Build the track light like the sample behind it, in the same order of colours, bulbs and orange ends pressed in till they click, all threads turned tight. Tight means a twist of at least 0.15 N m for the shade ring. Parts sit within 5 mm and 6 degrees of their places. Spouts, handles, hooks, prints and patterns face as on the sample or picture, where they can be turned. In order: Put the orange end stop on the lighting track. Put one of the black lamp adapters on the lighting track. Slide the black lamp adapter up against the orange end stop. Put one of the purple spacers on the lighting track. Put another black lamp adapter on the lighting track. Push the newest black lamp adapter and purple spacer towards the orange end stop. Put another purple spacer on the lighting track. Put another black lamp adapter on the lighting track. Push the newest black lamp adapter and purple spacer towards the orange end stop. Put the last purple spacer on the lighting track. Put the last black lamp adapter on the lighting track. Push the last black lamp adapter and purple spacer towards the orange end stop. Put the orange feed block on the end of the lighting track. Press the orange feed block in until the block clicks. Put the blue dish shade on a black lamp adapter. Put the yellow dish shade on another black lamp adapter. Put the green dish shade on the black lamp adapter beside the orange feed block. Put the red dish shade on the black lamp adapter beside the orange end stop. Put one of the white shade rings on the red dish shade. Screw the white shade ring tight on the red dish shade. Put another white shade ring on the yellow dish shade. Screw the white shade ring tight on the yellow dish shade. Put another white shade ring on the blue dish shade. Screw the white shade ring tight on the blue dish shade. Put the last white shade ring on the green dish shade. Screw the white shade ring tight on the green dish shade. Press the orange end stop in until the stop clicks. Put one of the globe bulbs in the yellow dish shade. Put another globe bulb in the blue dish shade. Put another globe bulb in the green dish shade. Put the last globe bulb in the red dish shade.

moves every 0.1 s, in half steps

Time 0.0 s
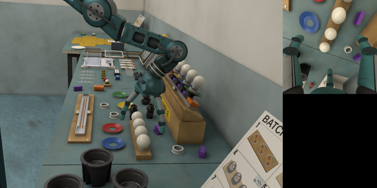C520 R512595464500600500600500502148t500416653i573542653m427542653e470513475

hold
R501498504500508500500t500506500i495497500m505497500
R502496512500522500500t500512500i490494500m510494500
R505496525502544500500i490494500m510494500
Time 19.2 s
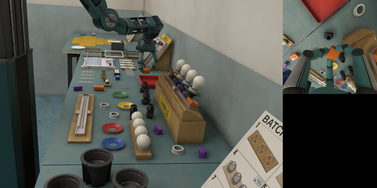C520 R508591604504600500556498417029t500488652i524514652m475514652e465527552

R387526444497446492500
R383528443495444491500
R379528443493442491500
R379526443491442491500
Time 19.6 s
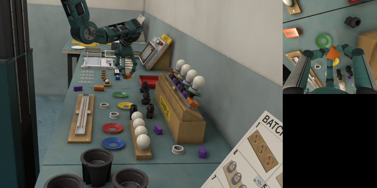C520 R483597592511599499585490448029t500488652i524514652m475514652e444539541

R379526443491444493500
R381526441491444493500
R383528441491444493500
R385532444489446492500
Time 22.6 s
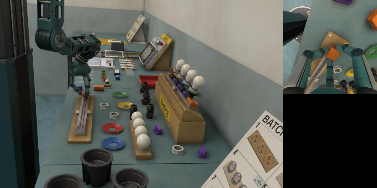C520 R438616571511599503599489513031t500487653i525514654m474515654e419544514

Rt500502501i489494499m515492497
R502504500501500504500t500502499i487493496m517490494
Ri485491494m519489492
hold
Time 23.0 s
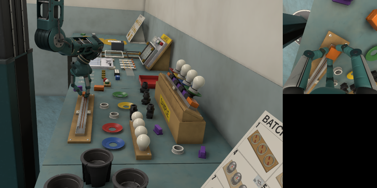C520 R438616571508600505599492513029t500487653i524514655m475514654e418544515

Rt500501499i497498497m503498497
Rt500501498i495497495m505497495
R500504500t500502498i494497494m507496494
Ri491495493m511494493
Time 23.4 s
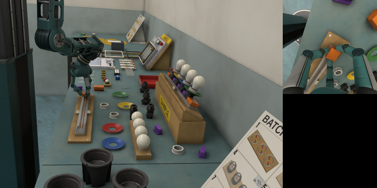C520 R438617571508600505599492513030t500488652i525514651m475515652e418544515

Rt500502499i489493494m514492493
Rt500502500i486492496m516490495
Rt500501500i493496499m508495498
Rt500500499i500500501m499500500
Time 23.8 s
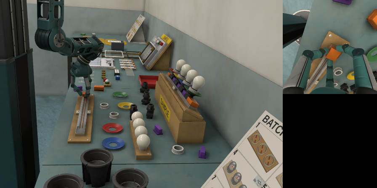C520 R438617571508600505599492513030t500488652i525514652m475514652e418544515

R500500500500502500500t500499499i501501499
Rt500498500i502501499m498501499
Rt500497500i502501499
Rt500497501i502501500m498501500
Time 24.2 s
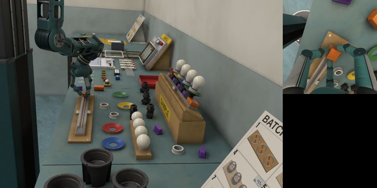C520 R438617571508600505599492512035t500485652i527516651m473516651e418544515

R500500500500502500500t500487501i508504501m492505501
Rt500483501
R500500500500502500500t500485500m494503501
Rt500491500i501501501m496502501
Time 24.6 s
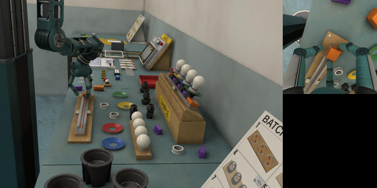C520 R438617571508600504599492510056t500469652i534520652m467519652e418544514

R500492500i499499501m497502501
R500472498i497498500
R511458506500506500500i496498500m499500500
R532456519502514500500i496498500m502499500
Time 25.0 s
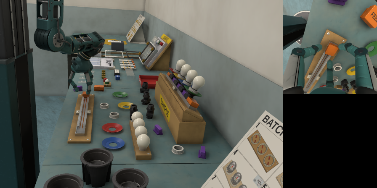C520 R439611572508600504599492507057t500467653i531518653m465520653e418544514

R558462534502530502500m504498500
R582470546501552504500m505497500
R603478557501570506500m505497500
R614484564503578506500
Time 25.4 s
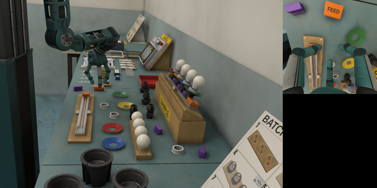C520 R458605582506600503594496467051t500467653i529517653m470518653e425544524

R618486565503582506500
R616488565501584506500
R618488565501584504500
R618488567501584504500
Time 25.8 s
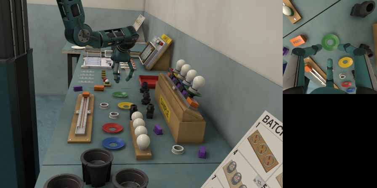C520 R483602595502600501558500419050t500467653i529517653m471517653e440541536

R616490567502582502500
R612494564500580502500
R601500558500568502500
R586510550500548500500
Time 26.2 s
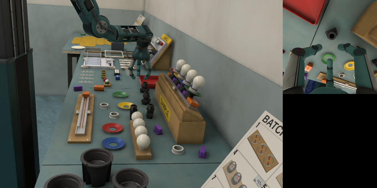C520 R506601608499600500508500400050t500467653i529517653m471517653e456533548

R560518535500528498500
R532518519500512498500
R511514506
hold
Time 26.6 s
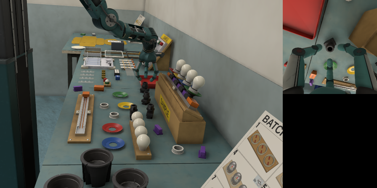C520 R513604611499600500499500400050t500467653i529517653m471517653e464526554

hold
hold
hold
hold
R498516500t500506500i495497500m505497500
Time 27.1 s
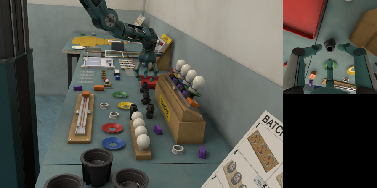C520 R513605611500600500500500400050t500467653i529517653m471517653e464527554

R496532499498498498500t500511500i490494500m510494500
R498538500t500512500i489494500m511494500
R500532500t500503499i498499499m502499499
R502518500t500507498i492495497m508495497
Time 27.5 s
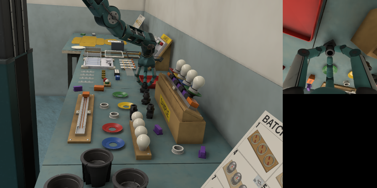C520 R512611611501600499501499400029t500478652i520511653m480512653e466523557

R500508500t500502500i497498500m502499500
Rt500503499i495497498m505497498
Rt500508496i488493494m512493494
Rt500516492i479488487m520488488
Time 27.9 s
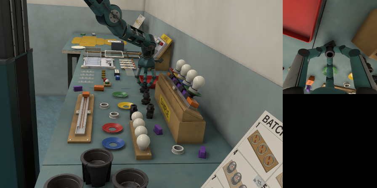C520 R512612611501600500501500400024t500479651i517510651m482510651e467523557

Rt500517491i479488487m521488487
Rt500516492
R500496500
R500484500t500515493
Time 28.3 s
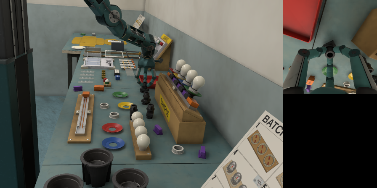C520 R512612611501600500501500400022t500481651i517510651m483510651e467523557

R500466500
R500438500
R500422500
R500436500
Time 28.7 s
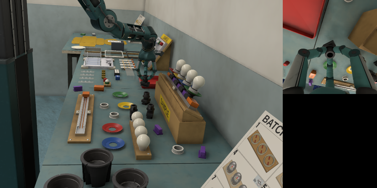C520 R512601611501600500501500400022t500481651i517510651m483510651e462528553

R500462500
R500484500
hold
hold
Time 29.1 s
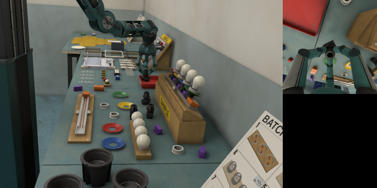C520 R512596611501600500501500400022t500481651i517510651m483510651e461529552

B499500500
B492500500
B480500500
R496498499 B465500501
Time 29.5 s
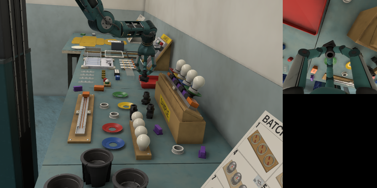C520 R510596611500600500501500400022t500481651i517510651m483510651e457529553

B453500501
B444500501
B440500501
B439500501
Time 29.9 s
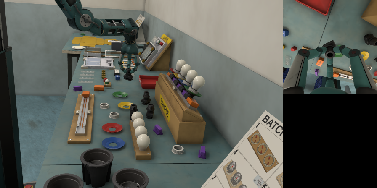C520 R486596612501600500501500400022t500481651i517510651m483510651e435529553

B443500501
B450500501
B461500501
B474500501
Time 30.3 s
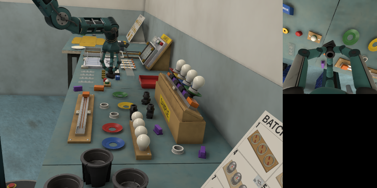C520 R464596613501600500501500400022t500481651i517510651m483510651e413529554

B488500500
Rt500514493i478488486
hold
hold
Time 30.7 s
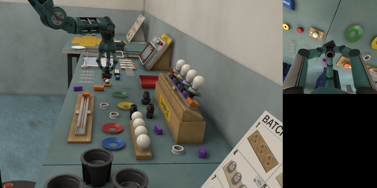C520 R461596613501600500501500400022t500481651i517510651m483510651e410529554

hold
hold
R494486483
R497476463500504500500
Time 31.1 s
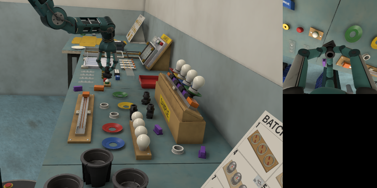C520 R461595612501600500501499400022t500481651i517510651m483510651e410529554

R500480427500510500500
R497488395500518498500
R492498372500526498500
R489502363501530496500
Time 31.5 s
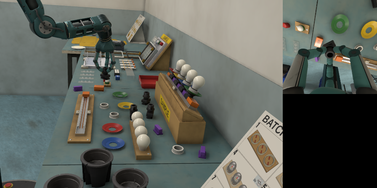C520 R460592592502600500489500401022t500481651i517510651m483510651e400538540

R489506361501530496500
R491510361500530498500
R493512362500532498500
R493510362500532498500
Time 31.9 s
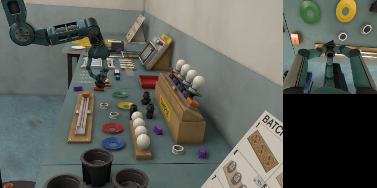C520 R457594562504600501467502406022t500481651i517510651m483510651e386543527

R491510361501532496500
R491510361501530496500
R491510359500530498500
R493510360500532498500
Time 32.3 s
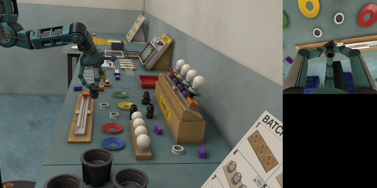C520 R455595533507600502447505416022t500481651i517510651m483510651e376544523

R495512362501532496500
R493512362502532498500
R493514360502530498500
R495516362500528498500t500513494i478488486m522489487
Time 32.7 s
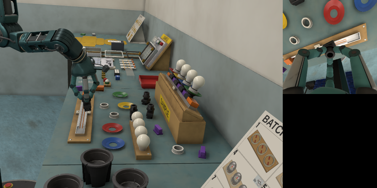C520 R453598504509600503429508430022t500481651i517510651m483510651e376544521

R495524380500522498500
R495528402500514500500
R498526439498506500500i478488486m521489487
R500520472i478488486m521489487
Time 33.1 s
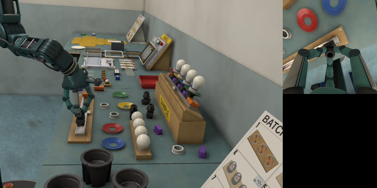C520 R451603484510599502421509439022t500481651i517510651m483510651e382543515

R501512492i477488486m522489487
Ri477488486m522489487
Ri477488486m522489487
Ri477488486m522489487
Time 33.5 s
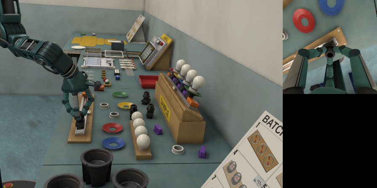C520 R451604483510599501421509439022t500481651i517510651m483510651e382543515

Ri477488486m522489487
Ri477488486m522489487
Ri477488486m522489487
Ri477488486m522489487
Ri477488486m522489487
R502504502497498504500i477488486m522489487
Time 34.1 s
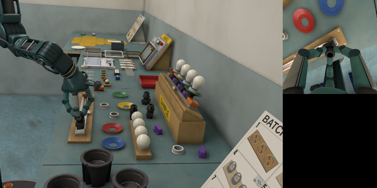C520 R451604483510599501421509439022t500481651i517510651m483510651e382543515

R504506503493496507500i477488486m522489487
R504508503495496505500i477488486m522489487
R502510502i477488486m522489487
R500510500i477488485m522489487
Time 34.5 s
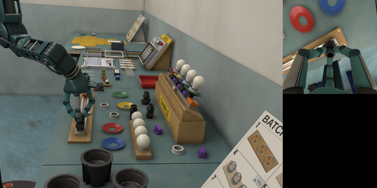C520 R452606483507600499423504437022t500481651i517510651m483510651e383543514

R500508500i477488485m522489487
R498504500i477488485m522489487
R496502499i477488486m522489487
R496500499i477488486m522489487
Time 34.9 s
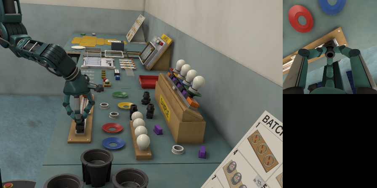C520 R451607483507600499423505437022t500481651i517510651m483510651e383543514

R496500499i477488486m522489487
R500502500499500504500i477488486m522489487
R504506501499500510500i477488486m522489487
R510512501498500514500i477488485m522490487
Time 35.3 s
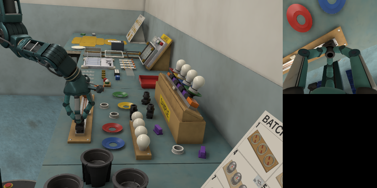C520 R451608483504600498423502437022t500481651i517510651m483510651e384543514

R510516501498500516500i477488485m522490487
R508512501i477488485m522490487
R504506501499500504500i477488485m522490487
Rt500513494i477488485m522490487
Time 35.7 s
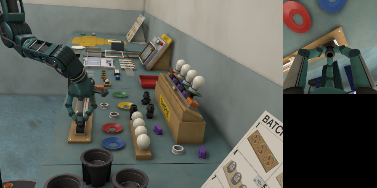C520 R453609483497600498423496437022t500481651i517510651m483510651e388542512

Ri477488485m522490487
Ri477488485m522490487
Ri477488485m522490487
Ri477488485m522490487
Ri477488485m522490487
R500500500i477488485m522490487
Ri477488485m522490487
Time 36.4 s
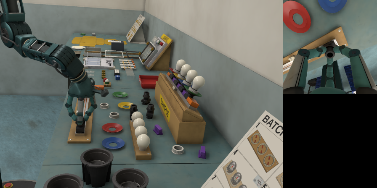C520 R453609483496600497423496437022t500481651i517510651m483510651e388542512

Ri477488485m522490487
Ri477488485m522490487
Rt500511495i480490488m519491489
R502502500t500505498i491496496m508496496
R502504500t500499500i501500500m499500500
R500504500500502500500t500499500
R500504500t500498500i502501500m499501500
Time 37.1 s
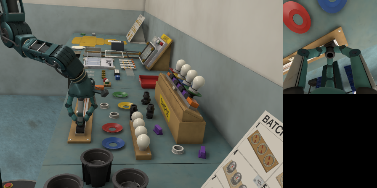C520 R453610483497600497422496437026t500479651i518511651m481511651e388542512

R500504500500502500500t500498500i502501500m499501500
R500500500t500495500i505503500m496502500
R500488500t500487501i512507501m489506501
R500470500t500483501i513508501m486508501
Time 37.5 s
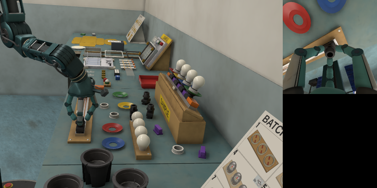C520 R453608483497600498422496438041t500471651i525515652m475514652e388542512

R500440500t500488501m489506501
R500414500500502498500
R500394500503502496500
R498386500505502497500
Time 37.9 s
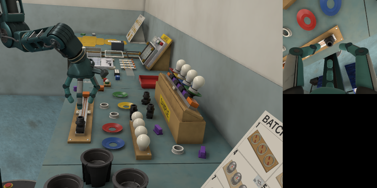C520 R453589483499600498421498438059t500462652i533519652m467519652e387542512

R498394498
R500414498502502498500
R500442498
R500468500502500500500
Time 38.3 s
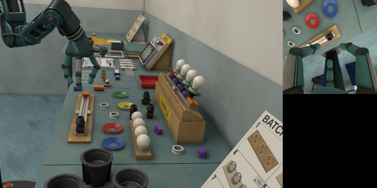C520 R452573483500600500421500439059t500462652i533519652m467519652e390541510

R500486500
R500494500
hold
hold
hold
